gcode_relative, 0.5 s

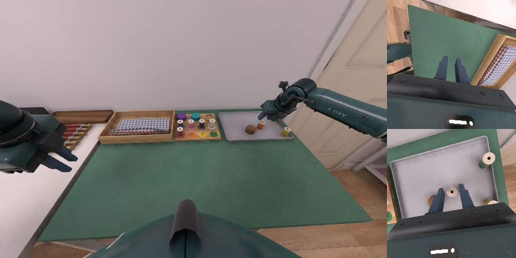R 591 -362 75, 50 0 -87, 1 -100 1, 34. L 317 312 152, 15 0 -99, 99 0 15, 18. Base. Camera 113 -4 437, 75 -3 -66, -4 -100 0

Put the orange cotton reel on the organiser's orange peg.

T1 G91 G1 X0.1 Y0.7 Z-16.4 A0.0 B0.0 C0.0 S39.6
